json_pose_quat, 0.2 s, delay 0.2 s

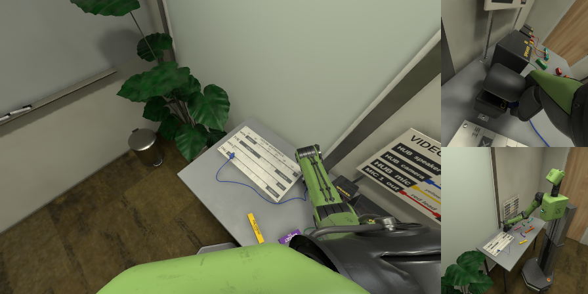R 360 -458 38, 12 -3 -99, -85 -52 -9, 11, tips 9 34 123, 21 59 125, 8 61 125, -10 43 56. Base. Head -9 57. Camera 119 -12 845, 53 -8 -84, -15 -99 0
{"arm": {"position": [0.360, -0.458, 0.038], "rotation": [0.019, -0.871, 0.487, -0.061], "gripper": 0.011, "thumb": [0.009, 0.034, 0.123], "index": [0.021, 0.059, 0.125], "middle": [0.008, 0.061, 0.125], "ring": [-0.010, 0.043, 0.056]}, "base": [0.000, 0.000, 0.000], "head": [-0.150, 1.000]}

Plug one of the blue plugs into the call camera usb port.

{"arm": {"position": [0.363, -0.456, 0.038], "rotation": [0.019, -0.872, 0.485, -0.063], "gripper": 0.020, "thumb": [0.009, 0.028, 0.123], "index": [0.020, 0.065, 0.125], "middle": [0.008, 0.066, 0.126]}, "head": [-0.148, 1.000]}
